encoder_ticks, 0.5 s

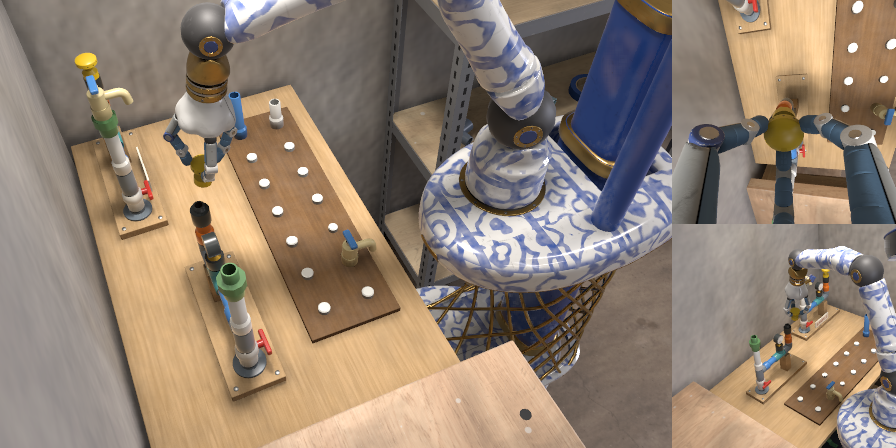R joints 20 24 8 85 -4 60 -157, 574 -138 308, 18 -5 -98, -80 58 -17, 35, tips 0 -26 146, 23 13 146, -21 12 145. Torso joints 554. Base. Camera 681 648 1091, -25 -58 -78, -91 40 0
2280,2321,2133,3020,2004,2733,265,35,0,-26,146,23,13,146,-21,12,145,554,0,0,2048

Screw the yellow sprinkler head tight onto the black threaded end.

2228,2452,2156,2764,1994,2974,263,21,0,-15,141,10,4,140,-9,4,140,554,0,0,2048
